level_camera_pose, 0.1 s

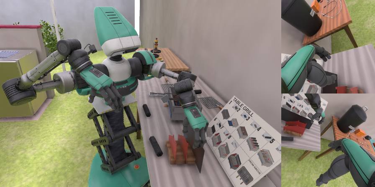R -121 324 556, 1 100 0, 94 -1 -34, 96, tips 15 -12 123, 21 106 124, 4 106 125, -13 107 122, -28 104 102. L 216 495 561, 0 100 -1, -45 1 89, 51, tips 15 -14 124, 24 -80 125, 6 -80 125, -10 -40 66, -21 -39 60. Base. Camera 709, 1 45 89, 100 -2 0
R470581389501600500594499466096t500500500i500500500m500500500r500500500l500500500 L554624390500600499455501589051t500500500i500500500m500500500r500500500l500500500 B500500500

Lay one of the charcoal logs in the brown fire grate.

R470581389500600500594499466096 L562621399500600499455501589051t500499500m500499500r500500501
